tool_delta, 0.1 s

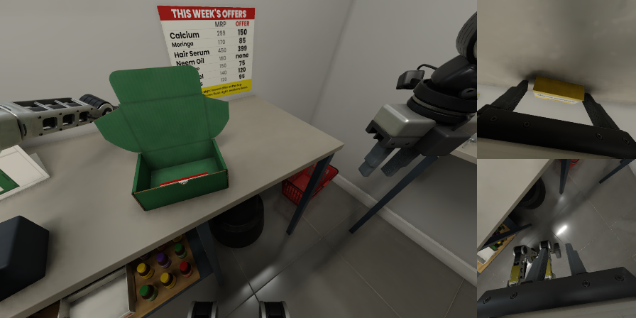R 266 217 212, 0 100 7, 100 0 1, 35. L -451 346 581, -19 71 68, -96 0 -27, 104. Base. Head 0 42. Camera 364, 0 67 74, 100 0 0

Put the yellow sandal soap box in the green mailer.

R500500500 L500501500500500500460 B500500500
